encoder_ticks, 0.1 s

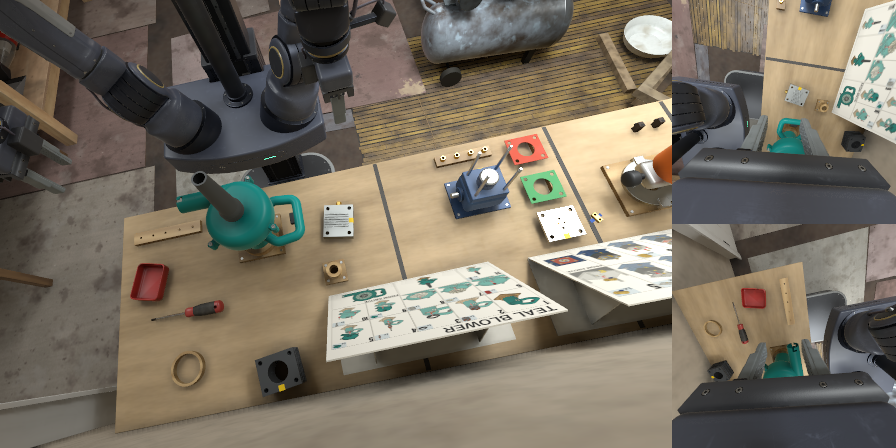R joints -24 -7 -13 98 -20 93 -73, 312 -259 392, 1 0 -100, -99 10 -1, 50. L joints 22 -8 31 96 -16 95 -79, 306 268 402, 0 0 -100, 100 5 0, 46. Torso joints 526. Base. Camera 714 242 888, -36 -3 -93, 19 98 -10
1777,1971,1906,3158,1816,3107,1218,50,2298,1958,2401,3140,1865,3124,1151,46,526,0,0,2048

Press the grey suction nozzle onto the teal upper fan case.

1784,1961,1897,3160,1804,3111,1206,50,2298,1958,2402,3140,1865,3124,1152,46,526,0,0,2048
